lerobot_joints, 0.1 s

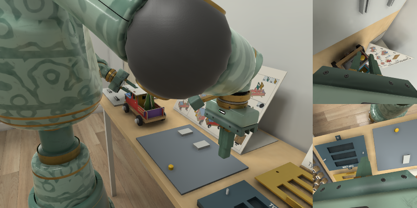R joints 47 57 -69 105 92 -96 65, 387 -307 141, -2 -1 -100, -18 98 -1, 0. L joints -8 68 -48 94 -133 -25 127, 332 346 72, 71 -51 -49, 60 9 79, 24. Torso joints 465. Base. Camera 95 -680 450, 29 87 -39, 95 -32 0
{"right_j1.pos": 47.2, "right_j2.pos": 57.1, "right_j3.pos": -69.0, "right_j4.pos": 105.3, "right_j5.pos": 91.8, "right_j6.pos": -96.2, "right_j7.pos": 65.3, "right_grip.pos": 0, "left_j1.pos": -7.7, "left_j2.pos": 68.1, "left_j3.pos": -48.4, "left_j4.pos": 93.6, "left_j5.pos": -133.2, "left_j6.pos": -25.3, "left_j7.pos": 127.4, "left_grip.pos": 21, "t1.pos": 465.5, "forward.pos": 0.0, "left.pos": 0.0, "turn_left.pos": 0.0}

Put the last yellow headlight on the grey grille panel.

{"right_j1.pos": 47.2, "right_j2.pos": 57.1, "right_j3.pos": -69.0, "right_j4.pos": 105.2, "right_j5.pos": 91.8, "right_j6.pos": -96.0, "right_j7.pos": 65.2, "right_grip.pos": 0, "left_j1.pos": -14.2, "left_j2.pos": 75.9, "left_j3.pos": -42.1, "left_j4.pos": 101.3, "left_j5.pos": -127.2, "left_j6.pos": -25.1, "left_j7.pos": 125.1, "left_grip.pos": 21, "t1.pos": 465.9, "forward.pos": 0.0, "left.pos": 0.0, "turn_left.pos": 0.0}
